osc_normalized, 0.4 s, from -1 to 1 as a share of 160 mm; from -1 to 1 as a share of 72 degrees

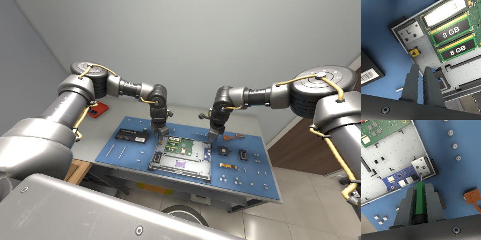R 535 -61 117, 0 -1 -100, 99 -16 0, 16. L 481 228 98, -8 6 -99, -62 -79 0, 9. Base. Head 14 48. Camera 126 19 691, 65 16 -74, 24 -97 0

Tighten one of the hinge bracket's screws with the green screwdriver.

[0.001, 0.000, 0.000, -0.004, -0.005, -0.660, 1.00, 0.000, 0.000, 0.000, 0.000, 0.000, 0.000, 0.83, 0.000, 0.000, 0.000, 0.000, 0.000]
